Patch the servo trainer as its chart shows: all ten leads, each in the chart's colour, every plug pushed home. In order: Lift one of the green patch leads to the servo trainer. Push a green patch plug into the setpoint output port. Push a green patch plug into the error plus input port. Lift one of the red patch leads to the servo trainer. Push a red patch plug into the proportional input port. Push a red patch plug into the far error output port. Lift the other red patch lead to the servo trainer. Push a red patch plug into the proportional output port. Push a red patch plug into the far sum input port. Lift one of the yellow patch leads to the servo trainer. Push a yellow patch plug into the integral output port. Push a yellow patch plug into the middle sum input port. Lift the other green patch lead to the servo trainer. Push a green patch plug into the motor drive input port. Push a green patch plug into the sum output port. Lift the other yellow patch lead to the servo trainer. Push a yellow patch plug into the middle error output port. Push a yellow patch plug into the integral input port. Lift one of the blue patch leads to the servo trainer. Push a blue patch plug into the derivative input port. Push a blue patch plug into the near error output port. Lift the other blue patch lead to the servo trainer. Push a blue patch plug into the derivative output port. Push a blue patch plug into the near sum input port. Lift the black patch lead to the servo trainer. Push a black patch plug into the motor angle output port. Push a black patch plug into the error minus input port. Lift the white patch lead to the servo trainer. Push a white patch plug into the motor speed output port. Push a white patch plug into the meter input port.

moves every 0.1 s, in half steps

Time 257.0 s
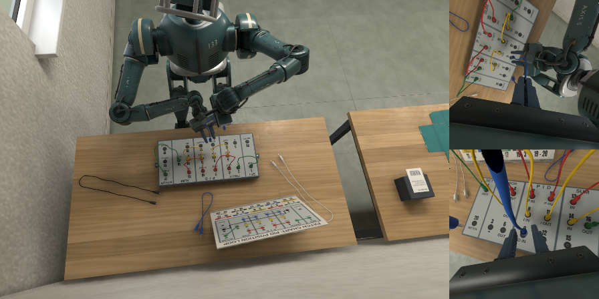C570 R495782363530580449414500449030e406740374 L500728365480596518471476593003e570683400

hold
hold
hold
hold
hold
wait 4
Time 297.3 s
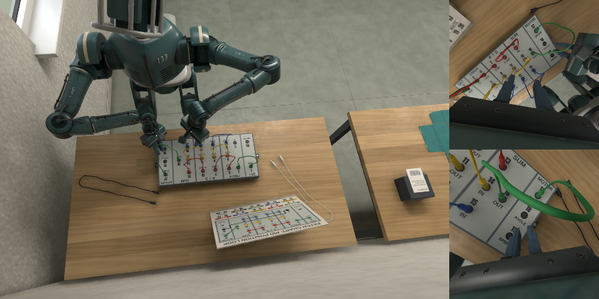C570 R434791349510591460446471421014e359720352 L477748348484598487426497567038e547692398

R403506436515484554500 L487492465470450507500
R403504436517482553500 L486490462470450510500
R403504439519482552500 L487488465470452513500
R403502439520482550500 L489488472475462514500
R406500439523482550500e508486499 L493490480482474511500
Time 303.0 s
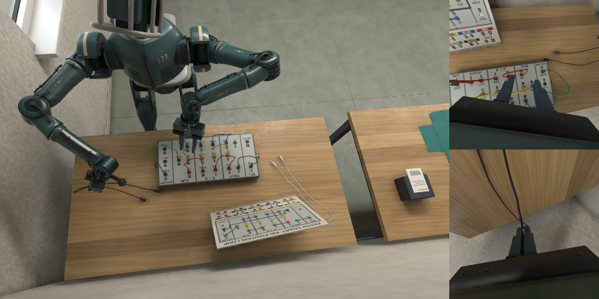C570 R373769306446582483503482402003e346704358 L473744338488587452403500524038e546688398

R505396496488496479500
R506396495490496480500
R508398496490498480500e471458531
R508398496487498480500e474460531
R507396498487498480500e475466529
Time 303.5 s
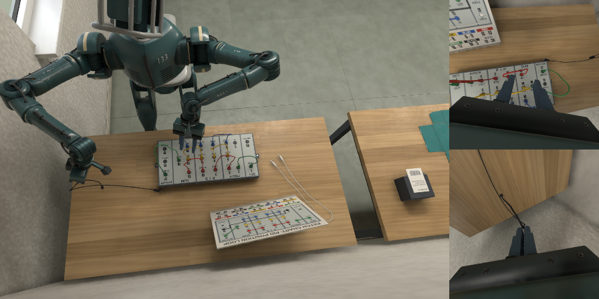C570 R375744305461588473502472404003e336693366 L473744338488587452403500524038e546689398

R507396498488498479500e479468527
R508396496488496479500e485468526
R508394496488496479500e489470524
R508394496488498479500e494474521
R508396496488498479500e498474519
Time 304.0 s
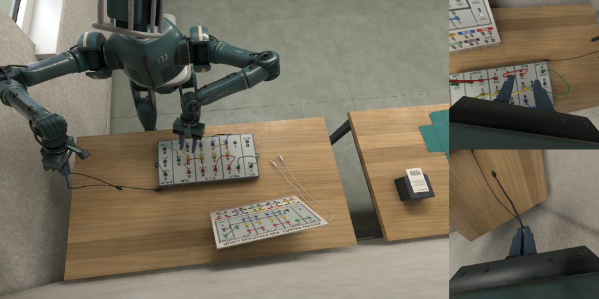C570 R377712304482590461498460408003e333685373 L473744338488587452403500524038e546688398

R508394496488496479500e502472517
R510394497488496479500e506472515
R510394497488498479500e512472511
R510396497487498480500e516472509
R512400497487496480500e518470509
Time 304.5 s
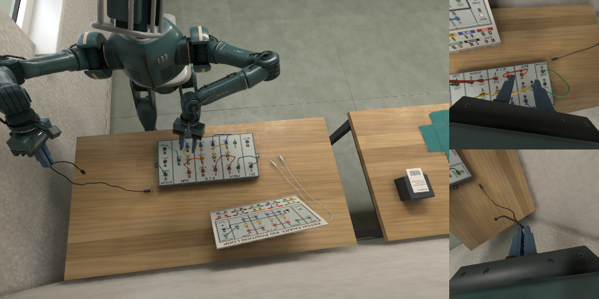C570 R379684304501587451492451413003e335677376 L473744338488587451403500524038e546688398

R524410498488496479500
R534420498488498479500
R538434499489498482500
R537448498489498484500
R536462499491498486500
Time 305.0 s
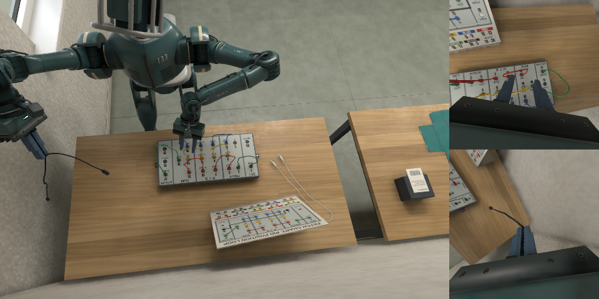C570 R388665304517581443485445418003e341671377 L473744338488587451403500524038e546688398

R536474499494498488500
R533486500494498491500
R527496501495498494500
R514500501
R504500501
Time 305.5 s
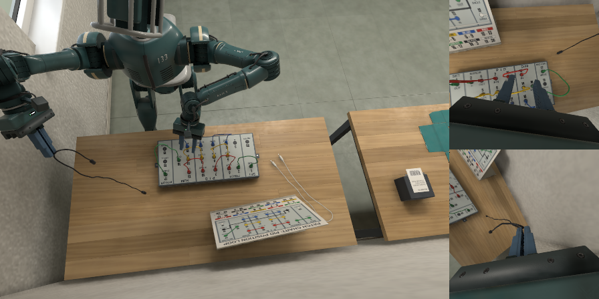C570 R394662304522577440483443420003e343671376 L473744338488587451403500524038e546688398

hold
hold
hold
hold
R500494500e501488506 L500494500e500494500
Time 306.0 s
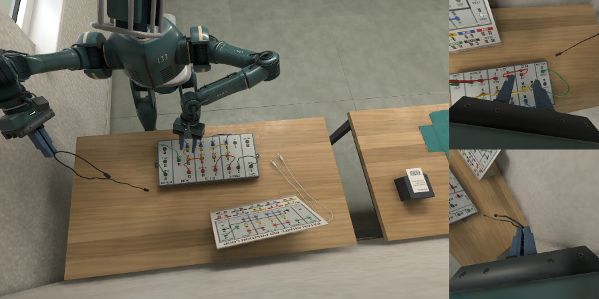C570 R394662304522577441483443420003e343671376 L473744338488587452403500524038e546688398

R500478500e501474506 L500478500e500480500
R500460500e503462502 L500462500e500464500
R499452502e506456499 L500452500e500456500
R500450500e506454499 L500452500e499456502
R500456500e503456500 L500458500e500458500
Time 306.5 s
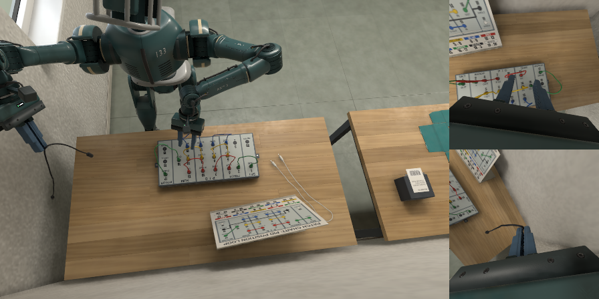C570 R394651304523577441483443420003e345661377 L473733338488587452403500524038e546679398

R500470500e493464500 L500470500e501462498
Re490482500
hold
hold
hold
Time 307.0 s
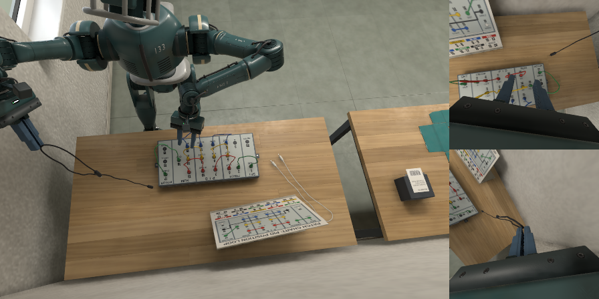C570 R394649304522577441483443420003e343656377 L473731338488587452403500524038e546675398

hold
L500498500
hold
B498503500
B493508500
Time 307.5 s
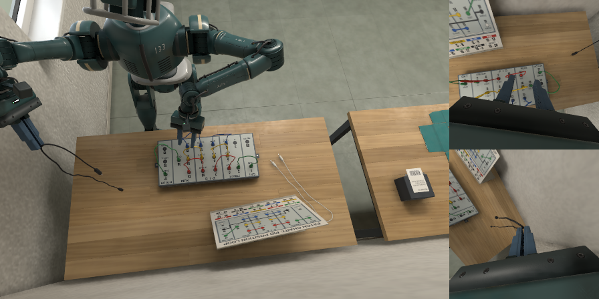C570 R395649304523577441483443420003e344656377 L474731338488587452403500524038e546675398

B486514500
B480521500
B476527500
R503498502 B473531500
B470533500
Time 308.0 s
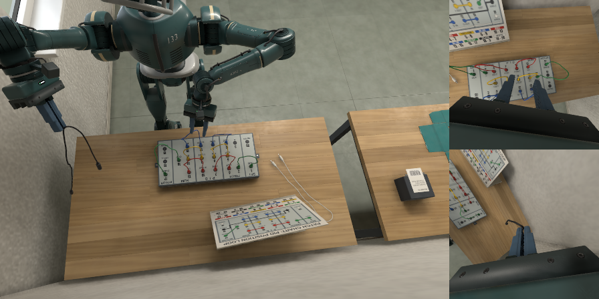C570 R407649318523577441483443420003e354656389 L486731351488587452403500524038e557675410

B469534500
B468534501
B470533501
B472531500
B476527500
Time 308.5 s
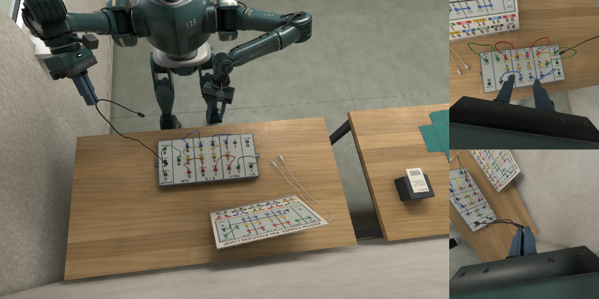C570 R423649336522577440483443420003e370656407 L502731370488587451403500524038e573675429

B480522500
B486516500
B491510500
hold
hold
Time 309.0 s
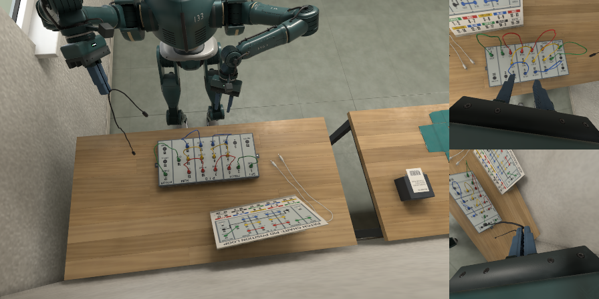C570 R429648342522577440483443420003e377656415 L507731376488587451403500524038e580675437

hold
hold
hold
hold
hold
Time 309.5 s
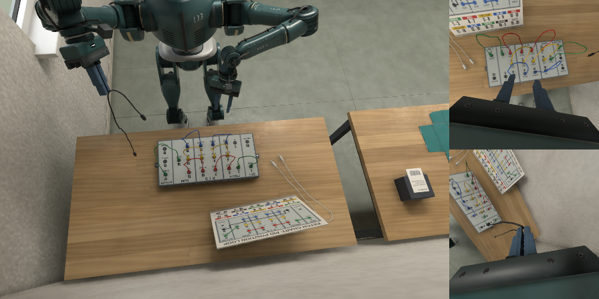C570 R428649342523577441483443420003e377656415 L507731376488587451403500524038e579675436

hold
hold
hold
hold
hold
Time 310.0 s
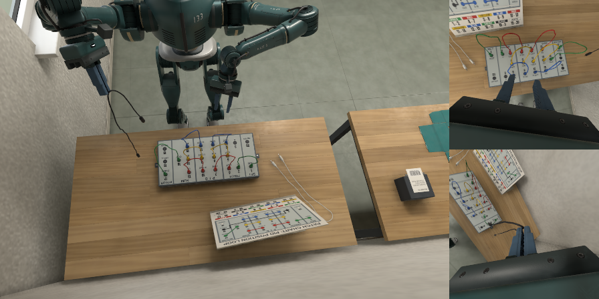C570 R428649342523577441483443420003e377656415 L507731376488587451403500524038e579675436

hold
hold
R506502499 L482510494
R512502501 L462524487497502500500
R514504501 L438538479494502501500
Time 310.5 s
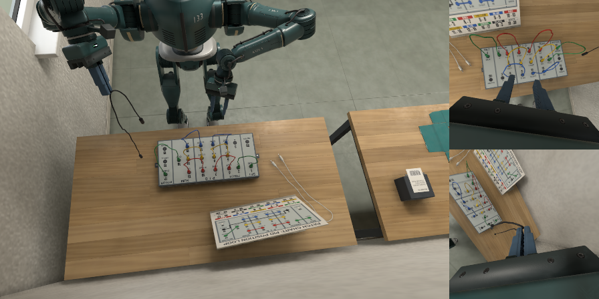C570 R430649342523577441483443420003e378656415 L502734374488586451403500525038e577675433

R514504501 L423546472493502502500
R514504501 L411544468493502502500e426506432
R513504500 L409536468493504502500e420506437
R514502501 L406526469493504502500e418508443
R514502501 L404520468492502504500e416512449
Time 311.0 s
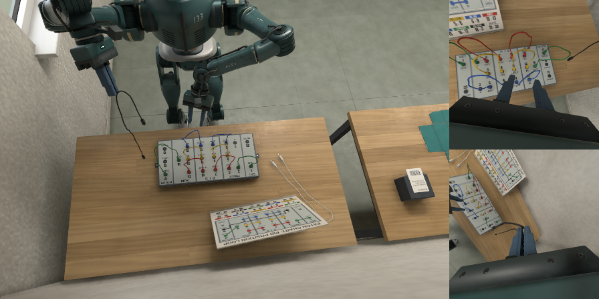C570 R433650342523577441483443420003e379656414 L480743366486583447404500527038e557676416

R514504501 L407524467492502504500e417518454
R514504501 L411532468493504502500e417524460
R514502501 L417544470493504502500e421532465
R513502502 L423558472493502502500
R513504502 L431566475493502502500
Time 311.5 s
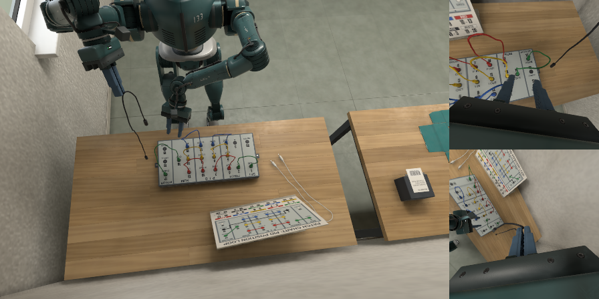C570 R438651342523577441483443420003e381656413 L455756357483579442404500529038e535684405

R514504501 L435572476493504502500
R510502500 L445570473493502502500
L456564472495502504500e447550490
L472548474
L486530479
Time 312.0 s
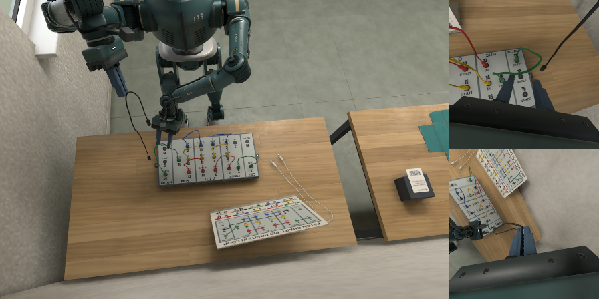C570 R439651343523577441483443420003e382656413 L443772351480577439405500530038e520698401

L497516488
hold
hold
hold
hold
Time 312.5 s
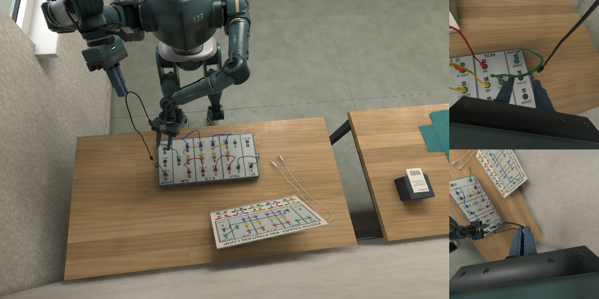C570 R439651343523577441483443420003e382656413 L443773350480577439405500531038e519700401

hold
hold
hold
hold
hold
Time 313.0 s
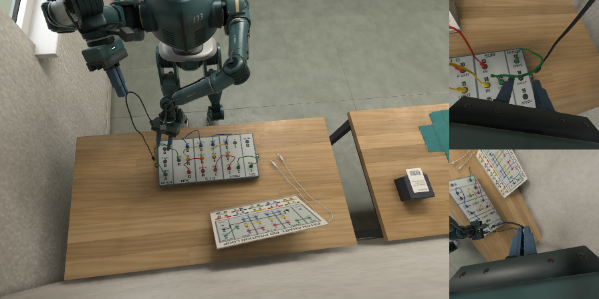C570 R439651343523577441483443420003e382656413 L443773350480577439405500530038e519700401

hold
hold
hold
hold
hold
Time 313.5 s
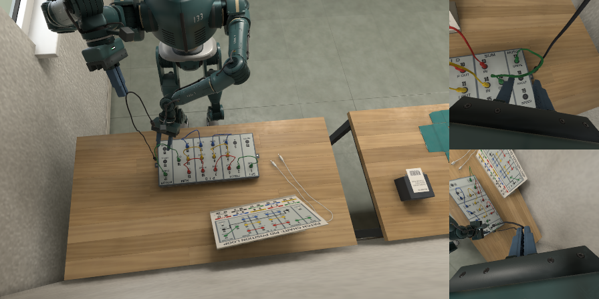C570 R439651343523577441483443420003e382656413 L443773350480577439405500530038e519700401

hold
hold
hold
hold
hold
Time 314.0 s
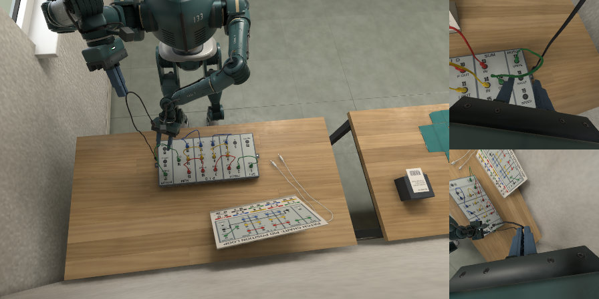C570 R439651343523577441483443420003e382656413 L443773350480577439405500530038e519700401

hold
hold
hold
hold
hold
